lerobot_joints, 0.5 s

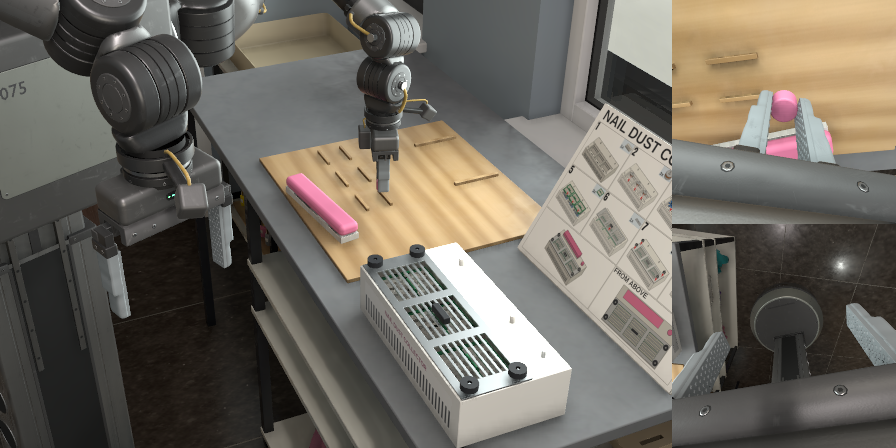R joints 149 -1 -146 96 -27 53 -173, 517 -100 435, 0 0 -100, 0 -100 0, 110. L joints 85 121 -115 120 -63 -12 -44, 108 609 86, 0 0 -100, 76 -65 0, 22. Torso joints 762. Base. Camera 1195 -492 988, -62 56 -54, 68 74 -1
{"right_j1.pos": 148.8, "right_j2.pos": -1.0, "right_j3.pos": -146.5, "right_j4.pos": 96.3, "right_j5.pos": -27.4, "right_j6.pos": 53.3, "right_j7.pos": -172.6, "right_grip.pos": 100, "left_j1.pos": 84.7, "left_j2.pos": 120.5, "left_j3.pos": -114.6, "left_j4.pos": 119.8, "left_j5.pos": -62.9, "left_j6.pos": -11.8, "left_j7.pos": -44.4, "left_grip.pos": 20, "t1.pos": 762.4, "forward.pos": 0.0, "left.pos": 0.0, "turn_left.pos": 0.0}

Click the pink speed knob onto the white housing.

{"right_j1.pos": 148.8, "right_j2.pos": -0.9, "right_j3.pos": -146.5, "right_j4.pos": 96.3, "right_j5.pos": -27.4, "right_j6.pos": 53.3, "right_j7.pos": -172.6, "right_grip.pos": 100, "left_j1.pos": 86.8, "left_j2.pos": 101.9, "left_j3.pos": -105.9, "left_j4.pos": 124.2, "left_j5.pos": -73.6, "left_j6.pos": -10.1, "left_j7.pos": -18.5, "left_grip.pos": 0, "t1.pos": 762.0, "forward.pos": 0.0, "left.pos": 0.0, "turn_left.pos": 0.0}
